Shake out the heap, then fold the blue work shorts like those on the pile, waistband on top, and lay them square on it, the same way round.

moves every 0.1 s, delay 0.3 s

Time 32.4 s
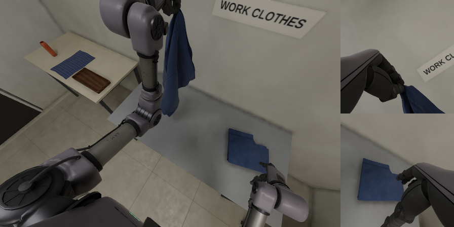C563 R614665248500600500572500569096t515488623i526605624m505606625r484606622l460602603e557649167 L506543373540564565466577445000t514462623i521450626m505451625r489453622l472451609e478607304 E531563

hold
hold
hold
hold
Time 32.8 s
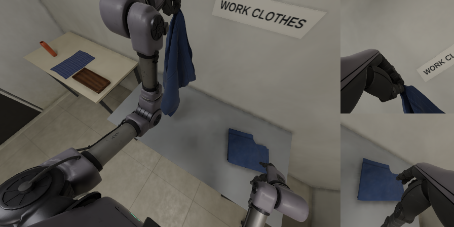C563 R614665248500600500572500569096t515488623i526605624m505606625r484606622l460602603e557649167 L506543373540564565466577445000t514462623i521450626m505451625r489453622l472451609e478607304 E531563

hold
hold
hold
hold
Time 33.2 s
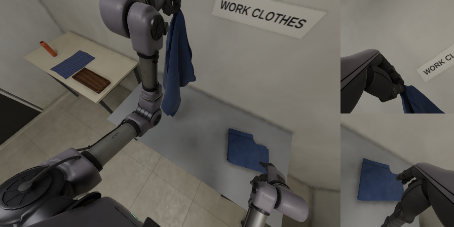C563 R614665248500600500572500569096t515488623i526605624m505606625r484606622l460602603e557649167 L506543373540564565466577445000t514462623i521450626m505451625r489453622l472451609e478607304 E531563

hold
hold
hold
hold
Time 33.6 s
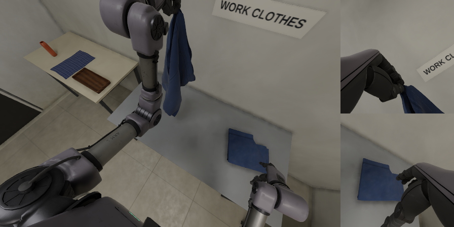C563 R614665248500600500572500569096t515488623i526605624m505606625r484606622l460602603e557649167 L506543373540564565466577445000t514462623i521450626m505451625r489453622l472451609e478607304 E531563

hold
hold
hold
hold
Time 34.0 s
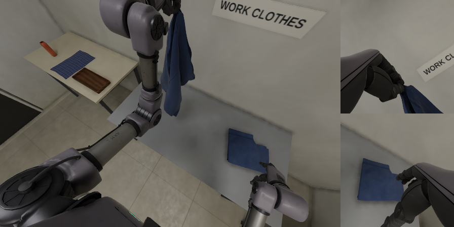C563 R614665248500600500572500569096t515488623i526605624m505606625r484606622l460602603e557649167 L506543373540564565466577445000t514462623i521450626m505451625r489453622l472451609e478607304 E531563

hold
hold
hold
hold
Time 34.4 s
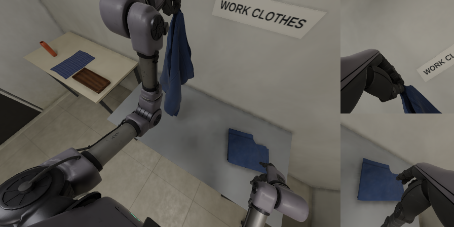C563 R614665248500600500572500569096t515488623i526605624m505606625r484606622l460602603e557649167 L506543373540564565466577445000t514462623i521450626m505451625r489453622l472451609e478607304 E531563

hold
hold
hold
hold
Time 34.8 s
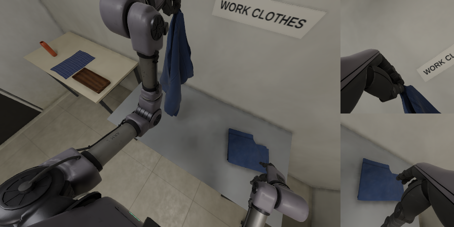C563 R614665248500600500572500569096t515488623i526605624m505606625r484606622l460602603e557649167 L506543373540564565466577445000t514462623i521450626m505451625r489453622l472451609e478607304 E531563

hold
hold
hold
hold
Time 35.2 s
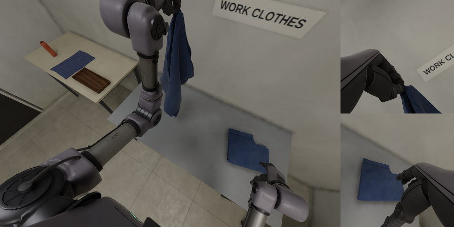C563 R614665248500600500572500569096t515488623i526605624m505606625r484606622l460602603e557649167 L506543373540564565466577445000t514462623i521450626m505451625r489453622l472451609e478607304 E531563

hold
hold
hold
hold
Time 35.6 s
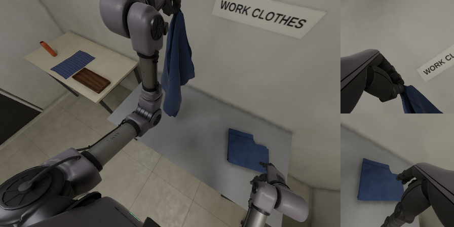C563 R614665248500600500572500569096t515488623i526605624m505606625r484606622l460602603e557649167 L506543373540564565466577445000t514462623i521450626m505451625r489453622l472451609e478607304 E531563

hold
hold
hold
hold
